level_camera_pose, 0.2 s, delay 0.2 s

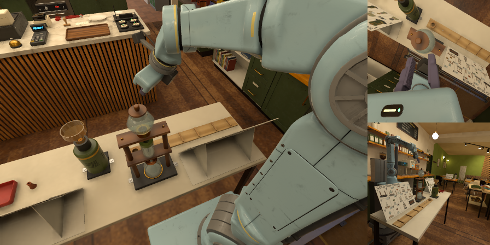R -95 303 423, -46 86 24, 47 1 88, 28. Base. Camera 821, 0 74 67, 100 0 0
R476576356454586524547501588028 B500500500

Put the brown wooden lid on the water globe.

done
